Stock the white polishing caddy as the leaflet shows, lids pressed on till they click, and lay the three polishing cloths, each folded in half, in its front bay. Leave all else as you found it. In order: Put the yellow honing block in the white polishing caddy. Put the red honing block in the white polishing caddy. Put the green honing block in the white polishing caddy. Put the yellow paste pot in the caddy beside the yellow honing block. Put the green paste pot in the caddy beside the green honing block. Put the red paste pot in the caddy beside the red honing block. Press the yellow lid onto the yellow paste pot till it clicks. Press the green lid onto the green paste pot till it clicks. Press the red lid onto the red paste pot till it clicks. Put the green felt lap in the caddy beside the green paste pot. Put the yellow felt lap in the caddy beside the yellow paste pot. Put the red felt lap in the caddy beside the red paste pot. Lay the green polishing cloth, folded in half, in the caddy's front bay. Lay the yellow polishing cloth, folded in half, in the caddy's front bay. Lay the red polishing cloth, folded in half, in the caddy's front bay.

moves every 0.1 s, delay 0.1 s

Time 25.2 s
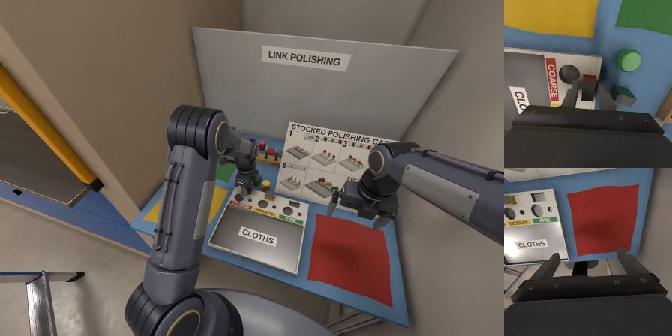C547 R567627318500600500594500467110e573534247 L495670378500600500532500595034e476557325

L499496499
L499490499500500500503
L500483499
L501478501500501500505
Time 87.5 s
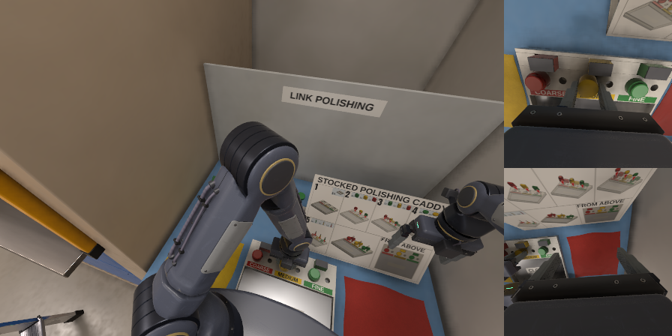C547 R607636300500600501594500467110e581536239 L528684310500600500594500467038e502552303

hold
L499504499
L499505499
L499506500
hold
L498507499
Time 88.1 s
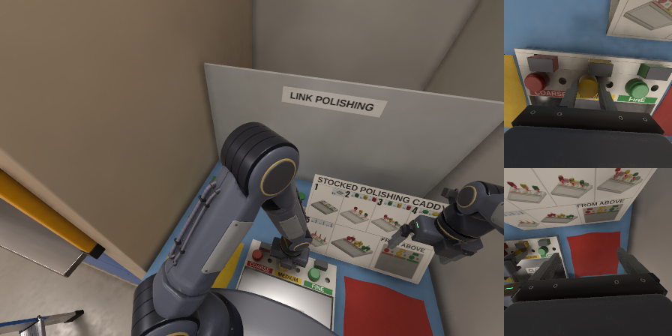C546 R607636301500600500594500467110e581536240 L528685310500600500594500467038e502553303

L498508499
hold
L498508499
L498508499
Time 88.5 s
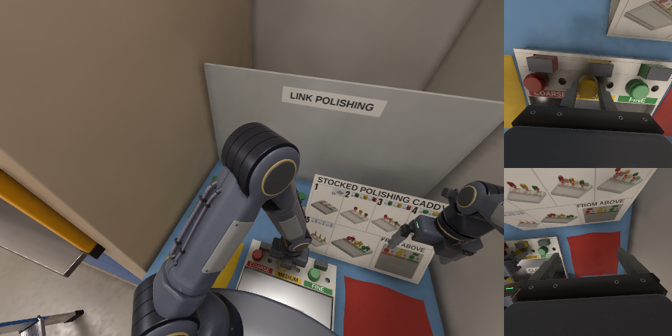C546 R607636301500600500594500467110e581536240 L528685310500600500594500467038e502553303

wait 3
L498505499
L498503499
L499501499
L499499499
